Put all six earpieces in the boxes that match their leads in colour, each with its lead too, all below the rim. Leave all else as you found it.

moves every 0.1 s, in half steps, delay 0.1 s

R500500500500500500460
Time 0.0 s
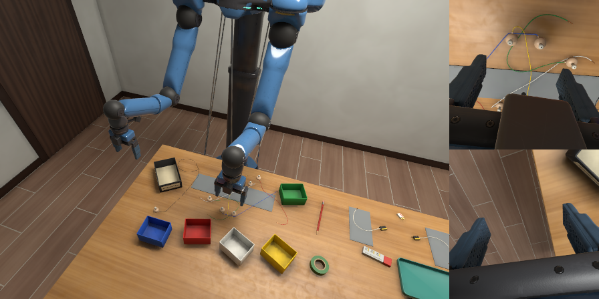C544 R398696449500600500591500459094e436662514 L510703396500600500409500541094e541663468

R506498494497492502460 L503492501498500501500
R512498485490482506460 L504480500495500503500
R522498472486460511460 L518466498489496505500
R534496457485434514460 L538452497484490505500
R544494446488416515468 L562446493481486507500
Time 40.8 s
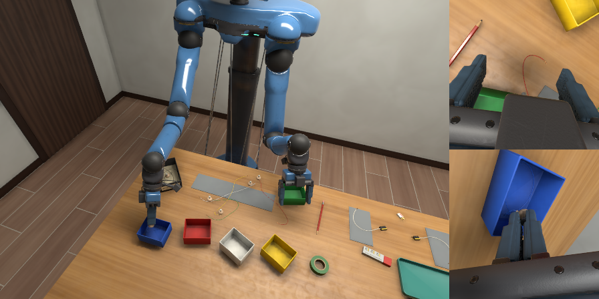C544 R436711371493585448516450415007e451661481 L571697388505589455400501492094e562694477

R493518485492584450500
R496516486490582452500
R496516486489582450500
R499516487491580449500
R502514489491580449500
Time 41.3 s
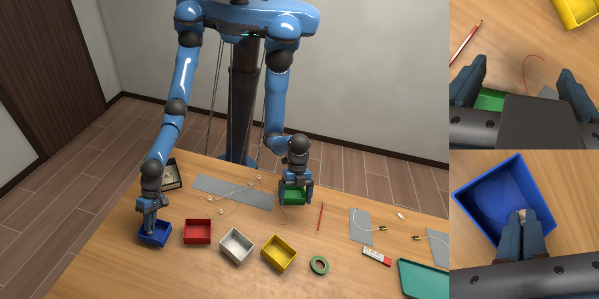C544 R435716367493585447431458442007e450654477 L571697388505589455400501492094e562694477

R506514494492578450500
R506514498492572455500
R506510498492560462500
R506506501495534477500
hold
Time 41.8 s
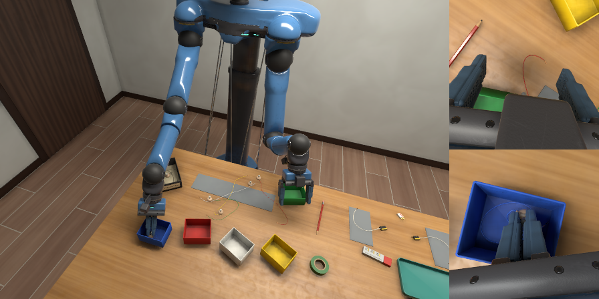C544 R436719366493584446401488495007e450652475 L571697388505589455400501492094e562694477

hold
R498498501500500500500
hold
R500500500
hold
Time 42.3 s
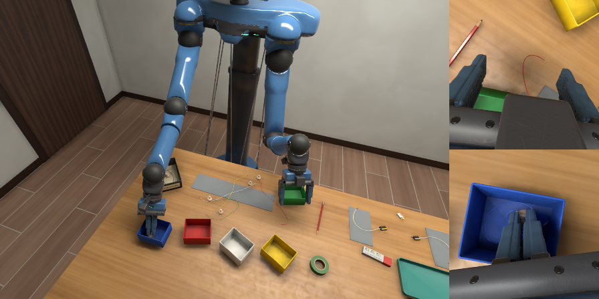C544 R436719366493584446401489495007e450652476 L571697388505589455400501492094e562694477

hold
hold
hold
R500498500500500500510
hold
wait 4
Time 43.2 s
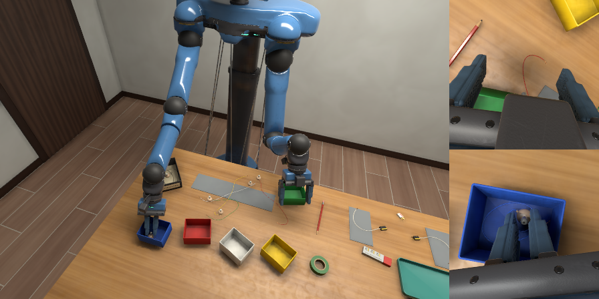C544 R436719366493584446401489495017e450652475 L571697388505589455400501492094e562694477

hold
hold
hold
hold
hold
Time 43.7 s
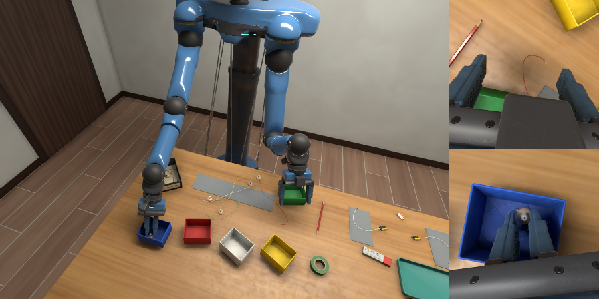C544 R436719366493584446401489495017e450652475 L571697388505589455400501492094e562694477

R500496500 L500496500
R500486500e500486500 L500486500e500486500
R500472500e500468500 L498470501e501470502
R501458502e500462500 L499458503e500460500
R499448503e500466504 L501450502e501456494
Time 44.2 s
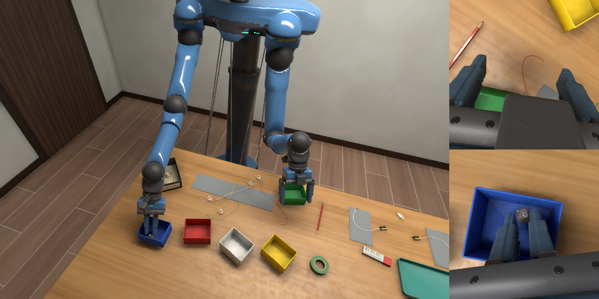C544 R436715366493584446401489495017e450647475 L571692388505589455400501492094e562689477

R499450503e499464503 L501450502e501458494
R501456502e501462502 L500454500e501458497
R500460500e500458500 L500458500e500460500
R500460500e500458500 L500458500e500460500
R500460500e500458500 L500460500e501460502
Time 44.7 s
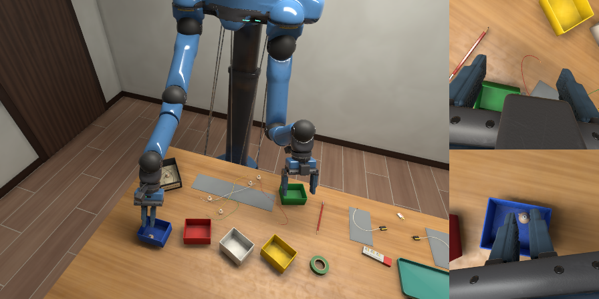C544 R436702366493584446401489495017e450636476 L571679388505589455400501492094e563677476

R501458502e500460500 L500458500e500460500
R501458502e500460500 L500460500e500460500
R500460500e500458500 L500460500e501460502
R498468501e500454496 L501468502e500462507
R498482501e500460496 L501482502e501472509
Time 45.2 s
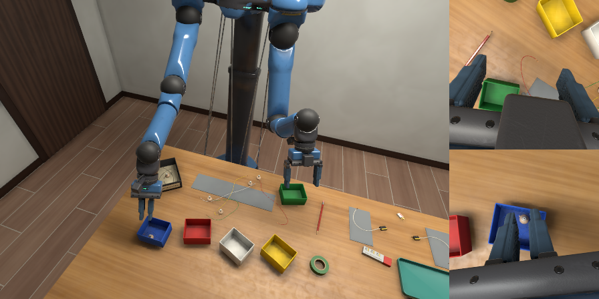C544 R436691366493584446401489495017e450624476 L571668388505589455400501492094e563666477

L498494501
hold
hold
hold
hold
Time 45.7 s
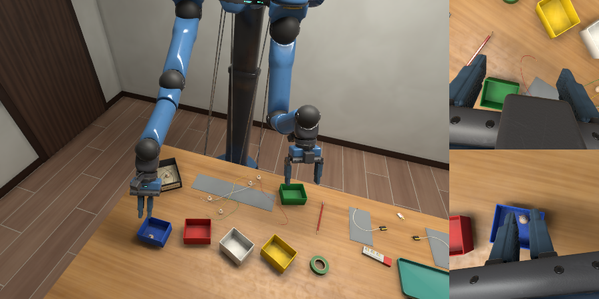C544 R436690366493584446401489495017e450622475 L571667388505589455400501492094e562664477

R494496509502502499500 L496504512500492504460
R487496520504502500500 L490512528502482511460
R475500540512504500500 L478522547504462521460
R464500554519508497500 L468530565506442532500
R452500569530510495500 L464536580509428537500
